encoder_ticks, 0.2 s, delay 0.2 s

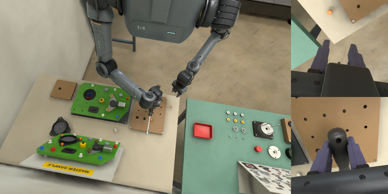R joints 22 4 -68 81 -82 -67 147, 251 45 117, 0 0 -100, 1 100 0, 33. L joints -47 22 -18 126 -4 -75 -13, 130 199 142, 0 0 -100, -71 -71 0, 39. Torso joints 729. Base. Camera 639 12 1135, -40 -2 -92, -16 98 5
2304,2095,1277,2972,1117,1281,3725,33,1519,2298,1841,3480,2005,1190,1899,39,729,0,0,2048

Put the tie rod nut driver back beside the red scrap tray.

2303,2094,1276,2973,1117,1279,3726,1,1516,2296,1844,3481,2003,1191,1898,39,729,-13,84,2047
